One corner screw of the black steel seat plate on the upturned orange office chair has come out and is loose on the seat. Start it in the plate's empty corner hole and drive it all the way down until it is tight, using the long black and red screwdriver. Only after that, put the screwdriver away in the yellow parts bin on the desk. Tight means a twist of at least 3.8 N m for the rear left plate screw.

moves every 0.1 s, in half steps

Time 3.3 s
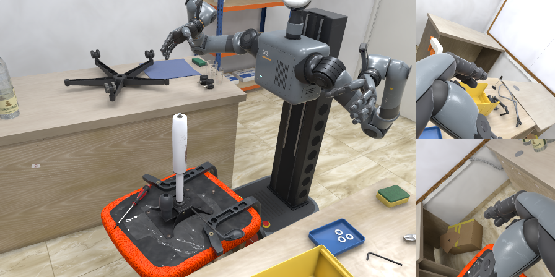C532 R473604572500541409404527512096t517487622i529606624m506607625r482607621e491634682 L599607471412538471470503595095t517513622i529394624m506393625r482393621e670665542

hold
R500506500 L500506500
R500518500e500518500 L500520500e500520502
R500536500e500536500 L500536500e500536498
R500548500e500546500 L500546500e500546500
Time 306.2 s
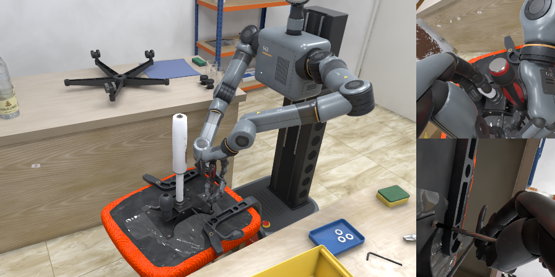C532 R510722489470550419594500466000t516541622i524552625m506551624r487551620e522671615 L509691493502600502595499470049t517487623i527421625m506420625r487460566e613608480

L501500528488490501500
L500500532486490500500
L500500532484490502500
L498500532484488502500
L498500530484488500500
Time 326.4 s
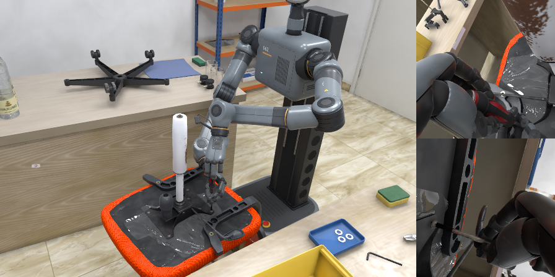C532 R510722489470550419594500466000t516544623i524552625m506551624r488546620e522671615 L509691492502600508516491598021t516472623i525434625m506435624r487460563e596623482

L502500504496536504500r500500497e525482493
L506500503496566504500r500500497
L506500503495590505500t502473491i499516495m500512495r500500497
L506500503497606506500t500470488i498519493m500513494
L505502505500612504500t498468487i498521492r500499497
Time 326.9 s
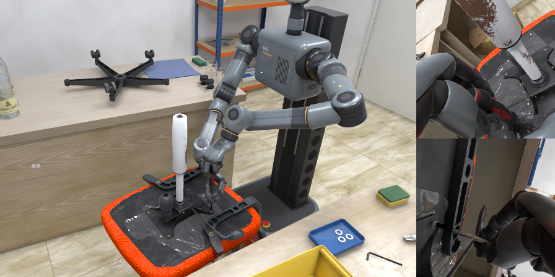C532 R510722489470550419594500466000t516544623i524551625m506551624r488546620e522671615 L509690493502600503578497562019t522471623i525433625m506438624r487460559e610617480

Rt502511496i499490496m500496498 L504502502500606502500e550456500
Rt502510497i499491497m500497499 L502502502502594502500t496469488
Rt502506498i499492497m500498499r500501500 L500502498502584502500t496469487r500499499e502454502
L500500496502574502500
Rt502508497m500497499 L500500496502564502500
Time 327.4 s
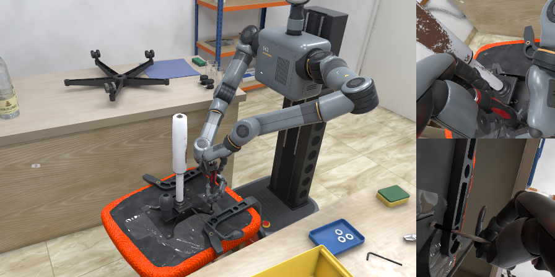C532 R510722488470550419594500466000t516542623i524551625m506551624r487546620e522671614 L510690493501600502599499489019t522471623i525433625m506438624r487458557e615606480

Rt502510496 L500500496500560500500
Rt502513495i499491496m500496498r500499500 L500500498500562500500t495469487r500499500
Rt503514495i499490496 L500500500500566500500
Rt503515495i499489496 L500500502502568500500e462524498
Rm500496498 L500500502502574498500t494469487
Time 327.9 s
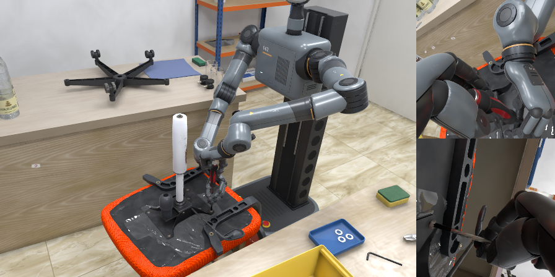C532 R510722488470550419594500465000t516543623i524551625m506550624r488546620e522671614 L510690493501600502577501436019t521471623i525433625m506438624r486457557e608606480

Rt503515494 L500500502502590498500
Ri499488495 L500500500502606498500e418544511
L500500498502614500500
L498500496504614500500e396530530
L499500494506606499500
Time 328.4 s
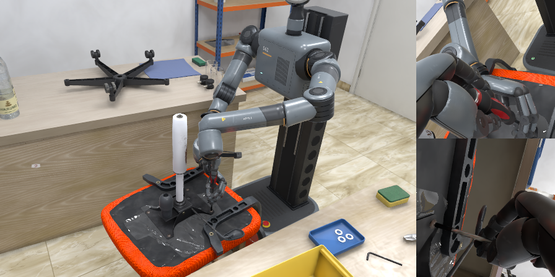C532 R510722488470550419594500466000t516544623i524552625m506551625r488546620e522671615 L509691492500600504491504400019t519471623i525433625m506437624r486457557e587616483

L497500492506594499500t496470487
L497498490504564498500
L499498492504534498500t497477491i499516495m500509496
L501498494502516498500t499492498i500506499m500503499
Lt501501500i500499500m500499500
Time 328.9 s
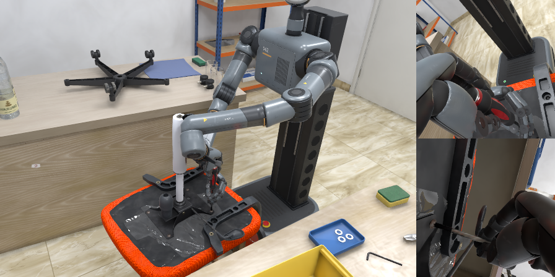C532 R510722488470550419594500466000t516544623i524552625m506551625r488546620e521671615 L509691490502600508453508412020t518472623i525432625m506437624r486457557e573620490

L500498500498502500500t501501500i500499500
Lt500502500i500499500m500498500
Lt500502500i500499500m500498500
Lt500506500i500496499m500494500r500501501
Lt499510500i501490499m500487500r500501505
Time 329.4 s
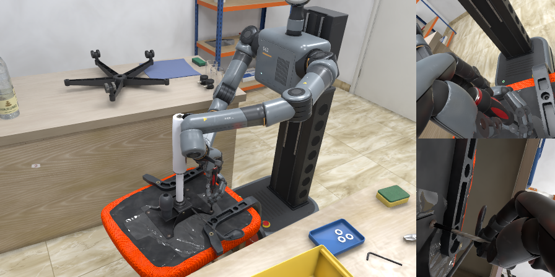C532 R510722488470550419594500466000t516544623i524552625m506551625r488546620e521671615 L509691490502600507453508412030t519476623i526427625m506431624r486458557e573620490

Li501490499m500486500r500503507
Lt499505500i500496500r500502507
Lt499502500i500502500m500498500r500501505
Lm500502500r500500503
Lm500503500
Lr500500501
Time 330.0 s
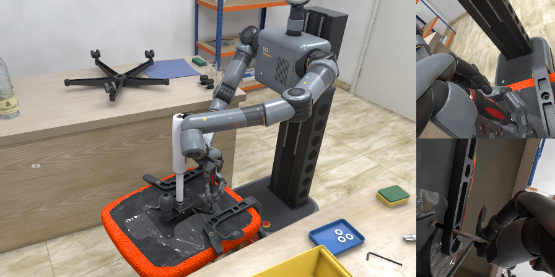C532 R510722489470550419594500466000t516544623i524552625m506551625r488546620e521672615 L509691490502600507453508412044t517484623i526423625m506423624r487460566e572620490

hold
hold
R500500498 L500500498500458498500e528492483
L500502498499414494500
L502502496499392494500e594482457
Re502496498 L502500498499384494500
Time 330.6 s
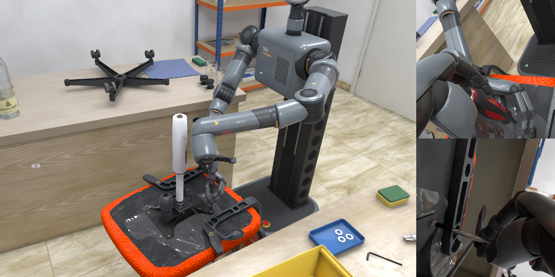C532 R510722488470550419594500466000t516544623i524552625m506551625r488546620e521671614 L509691490503600507502507400044t517484623i526423625m506423624r487460567e584618485

L502498498497382494500
L502496500497384494500
R500500500 L502498502498396496500e584452490
L500498500500410496500
L500500500498420496500e536448502
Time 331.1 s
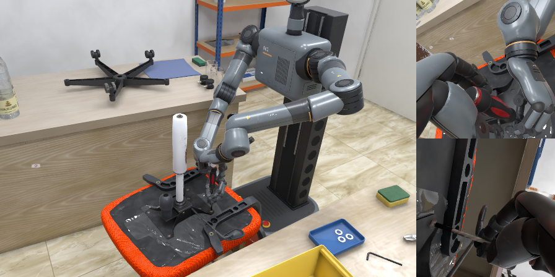C532 R510722488470550419594500466000t516544623i524552625m506551625r488546620e522671614 L509691489504600507585501447044t517484623i526423625m506423624r487460567e606606480

L500498502498432498500
L500496504498442500500
L502500504500448500500
L500500504500450498500e527518497
L500502504498442496500e527546495
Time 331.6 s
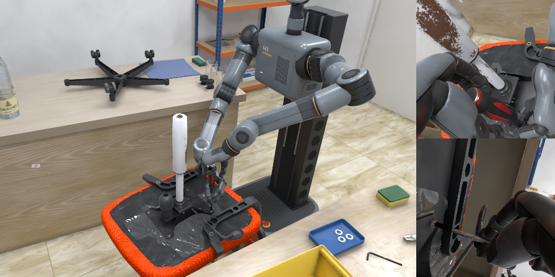C532 R510722488470550419594500466000t516544623i524552625m506551625r488546620e522670614 L509691490503600508600497499044t517484623i526423625m506423624r487460567e611601481

L500502502496426496500e525564495
L500498502496416498500e508562497
L498498500496402496500
L496498500497390494500
L496500502497382492500
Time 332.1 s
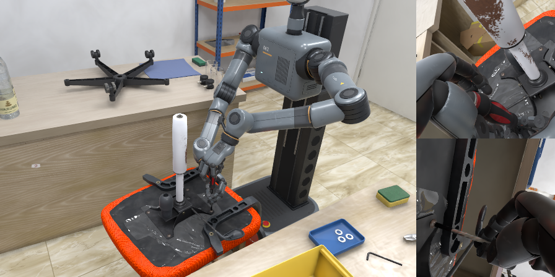C532 R510722488470550419594500466000t516544623i524552625m506551625r488546620e522670614 L509691490502600509567492574044t517484623i526423625m506423624r487460567e609615480

L498500502497384492500e410540512
L500498502497418494500
L500498502496464496500
hold
hold
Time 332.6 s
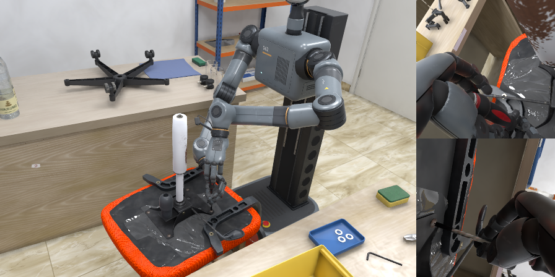C532 R510722488470550419594500466000t516544623i524552625m506551625r488546620e522670614 L509691490502600508514492599044t517484623i526423625m506423624r487460567e596621482

hold
hold
L502500504t500497500i500504500m500503500
L503500506500500498500t500495500i500505500m500504500
Lm500504500
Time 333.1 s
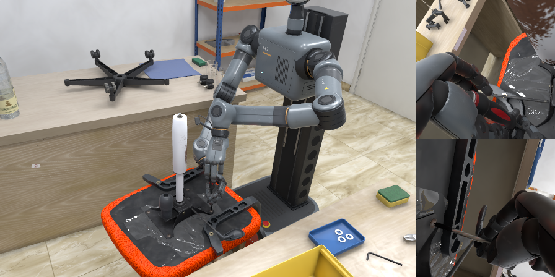C532 R510722488470550419594500466000t516544623i524552625m506551625r488546620e522670614 L509691490502600508514492599041t517482623i526425625m506424624r487460567e596621482

Lt500496500i500505500m500504500
Lt500497500i500505500m500504500
Lt500497500m500504500
Lt500497500i500505500m500504500
Lt500497500i500505500m500504500
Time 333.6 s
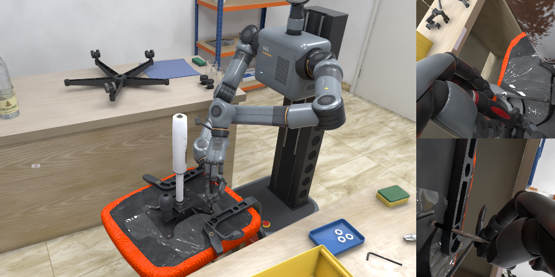C532 R510722488470550419594500466000t516544623i524552625m506551625r488546620e522670614 L509691490503600508514492599028t517477623i525433625m506431624r487460567e596621482

Lt500496500m500504500
Lt500501500i500499500m500504500
Li500499500m500504501
Lm500501501
Lt501486497i499508498m500504498r500500499
Rt502509497i499490497m500496499 Lt502475494i499513497m500508496r500500497
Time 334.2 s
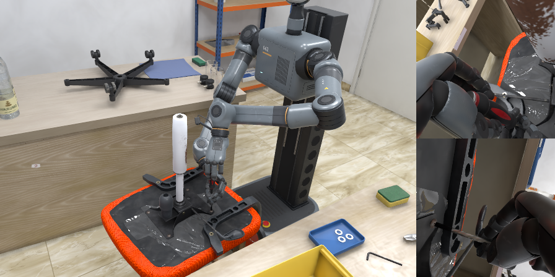C532 R510722488470550419594500466000t516544623i524552625m506551625r488546620e522671614 L509691490503600508514492599024t517476623i525434625m506436625r487460566e596621482

Rt502505499i499493498m500498499r500501500 Lt501483496i499509498m500506497
L500500502500502500500t502482495i499510497m500507497r500500497
Rt502507497i499492497m500497498 L501500506498518502500t502480494i499512496m500509496r500500497
Ri499493498m500498499 L501502508496540504500t502478493i499513495m500510495r500500497
Rt501507498 L503502508495570505500t502476492i499514495m500511495r500500497e552476490
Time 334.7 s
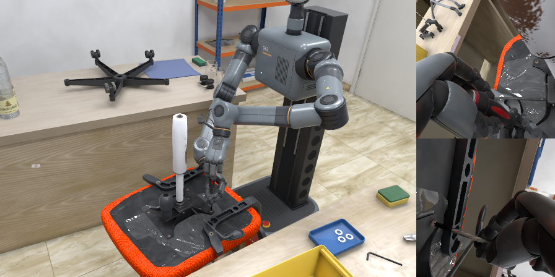C532 R510722488470550419594500466000t516543623i524552625m506550625r487546620e522671614 L509691491503600506528494596021t518473623i525434625m506436624r487460562e599621481

L503502508497596506500t501473491i499516495m500512495r500500497e570466490
L503502506498610504500t500471489i498519494e573460492
Rt502508497 L503502506498612504500t497470488i498520493r500499498
Rt502509497m500497499 L504502504500602502500r500499498
L502502500502592500500t496471489i498521493e520460502
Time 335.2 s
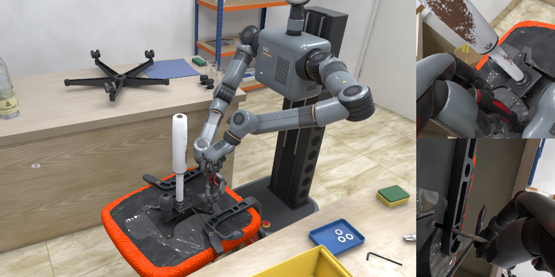C532 R510722488470550419594500466000t516542623i524551625m506550625r487546620e522671614 L509690493502600501594498535019t522472623i525433625m506439623r487459558e615611480

Rt502509497 L500502498504582500500
Rt502510497 L500502496502572502500t495471489r500499499
L500502496502562502500
Rt502511496i499493497m500497498 L500502496500560500500
Rt502512496i499492497 L500502498500562500500e474506499
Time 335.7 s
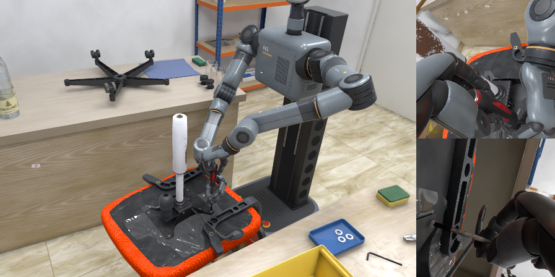C532 R510722488470550419594500466000t516543623i524551625m506550625r487546620e522671614 L510691493501600501596499472019t522472623i525433625m506439623r486458556e612603480

Rt503514495i499490497m500496498r500499500 L500502502500568498500t494471488r500499500e478542495
Rt503515494i499489496e498500502 L502502502502574498500
Rt503516494m500495498 L502502500502582498500
Rt503514494i499487495m500495497 L500502502502598498500
L498502502502610498500
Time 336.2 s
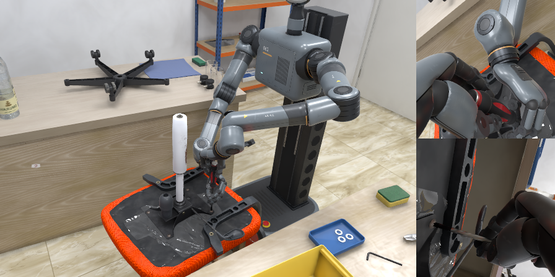C532 R510722488470550419594500465000t516544623i524552625m506551625r488546620e522671614 L510690493501600501554501416019t520472623i525433625m506439623r486457556e602614480

L498502498504614498500
L499502494504612498500t494471488e389526535
L499502492506604499500e392510542
L499502490506586499500e415504540
L499500490504554498500
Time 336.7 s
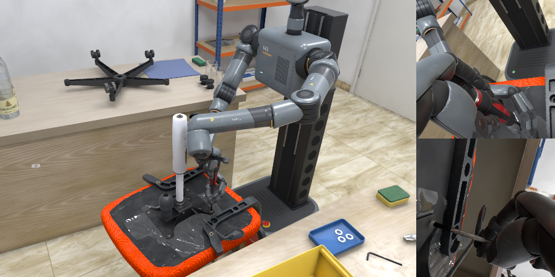C532 R510722488470550419594500465000t516544623i524552625m506550624r488546620e522671614 L509691491501600507464507407019t517471623i525433625m506438624r486457556e577620488

L499500492502528498500t498482494i499513496m500507497
L501500494t501497500i500502500m500502500
L500500498498506500500t501501500i500499500m500499500
Lt500502500i500499500
L500500500t500502500i500499500m500498500
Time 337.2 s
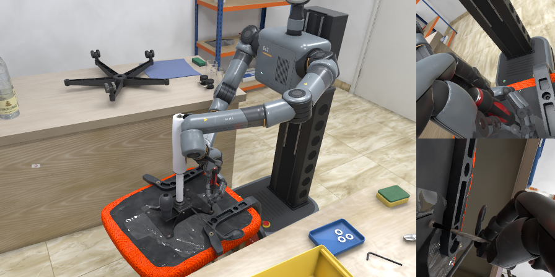C532 R510722488470550419594500466000t516544623i524552625m506550624r488546620e522671614 L509691490502600508453508412023t518473623i526431625m506436624r486457556e573621490

Lt500503500i500499500m500497500
Lt500507500i501494499m500491500r500501503
Lt500509500i501490499m500486500r500502506
Lt499507500i501491499m500486500r500503507
Li500497500m500490500r500502506
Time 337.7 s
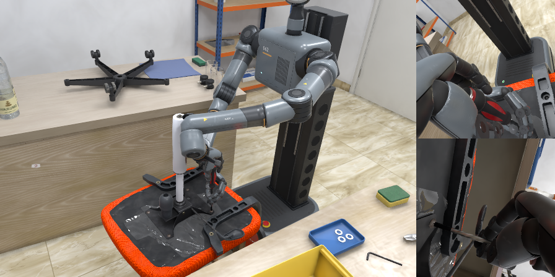C532 R510722488470550419594500465000t516543623i524551625m506550624r488546620e522671614 L509691490503600507453508412043t517482623i526421624m506422624r487459562e573621490

Li500502500m500499500r500501504
Lm500503500r500500503
hold
hold
R500500498 L500500500m500501500
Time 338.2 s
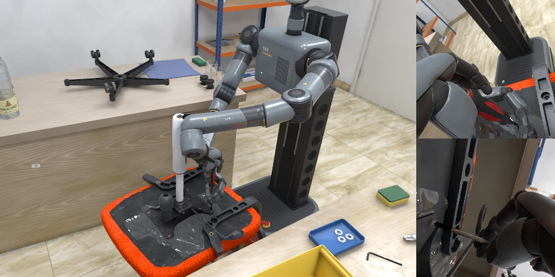C532 R510722488470550419594500465000t516543623i524551625m506550624r488546620e522671614 L509691490502600507453508412044t517483623i526423624m506422624r487460566e573621490

R498500496
R498500496 L500500500
hold
hold
hold
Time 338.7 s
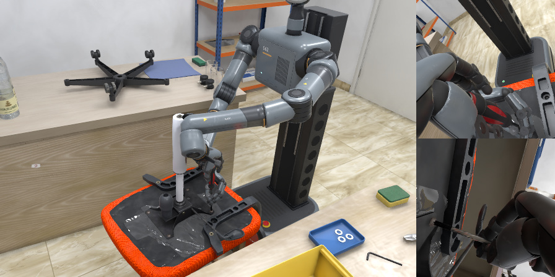C532 R509722487470550419594500466000t516543623i524551625m506550624r488546620e522670613 L509691490502600507453508412044t517483623i526423624m506423624r487460566e573621490

L500500502498458498500
L498500502498414496500e567490464
L502500498499392494500
L502500498499384494500
L502500500499380494500e613464467
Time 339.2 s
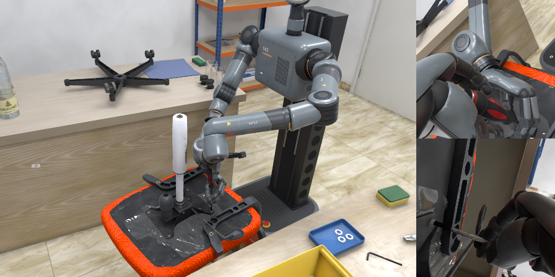C532 R510722487470550419594500466000t516543623i524551625m506550624r488546620e522671613 L509691490503600507535505406044t517483623i526423624m506423624r487460566e590618483

L502498500499384494500
L502496500498400496500
R500500500 L500498502498416496500e555456496
L500500500498424498500e536448500
Re496496502 L500500500498432498500
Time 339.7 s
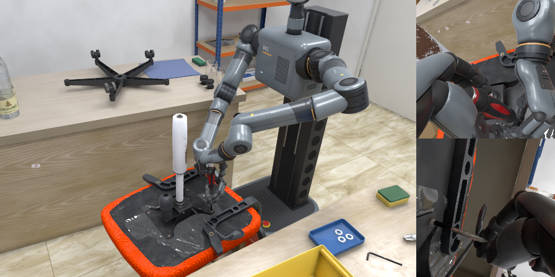C532 R509722487470550419594500466000t516543623i524551625m506550624r488546620e522670613 L509691490504600507591500458044t517483623i526423624m506423624r487460566e608606480

L500498502500440498500
L499500506500444498500
L499500506498446498500e522522499
L502502504498438498500e529552497
Re500500502 L502502500498422496500e522568499
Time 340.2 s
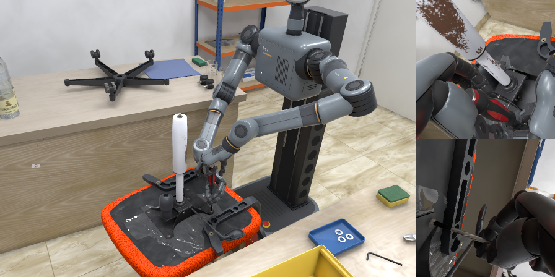C532 R510722487470550419594500466000t516543623i524551625m506550624r488546620e521670613 L509691490503600508598495520044t517483623i526423624m506423624r487460566e615608480

L500500500496412496500
L498498500497398494500
L496498502497388494500
L496500502495382491500
L498500502495386491500
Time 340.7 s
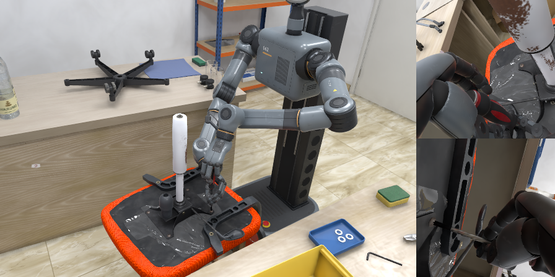C532 R510722487470550419594500466000t516543623i524551625m506550624r488546620e521670613 L508691490502600509545491589044t517483623i526423624m506423624r487460566e605622481

L500500504497428494500
L500500504496472496500
L502498502498494498500
hold
L500500500t500498500i500502500m500501500
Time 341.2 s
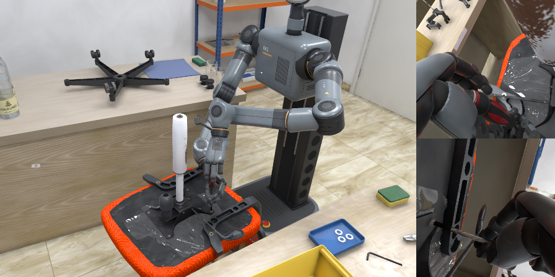C532 R510722487470550419594500466000t516543623i524551625m506550624r488546620e521670613 L509691490502600508514492599044t517483623i526423624m506423624r487460566e597626482

Lt500496500i500505500m500504500
L498500502t500496500
Lt500496500i500504500m500504500
L500500502t500497500i500504500m500504500
Lt500497500i500504500
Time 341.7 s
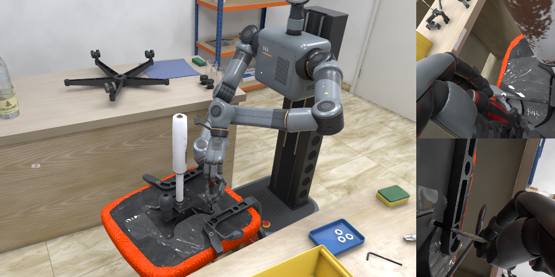C532 R510722487470550419594500466000t516543623i524551625m506550624r488546620e521670613 L508691491502600508514492599032t517478623i526430624m506428624r487460566e596626482

Lt500497500i500504500m500504500
Lt500497500i500504500m500504500
Lt500497500i500504500
Lt500497500i500504500m500504500
Lt500501500i500499500m500504501
hold
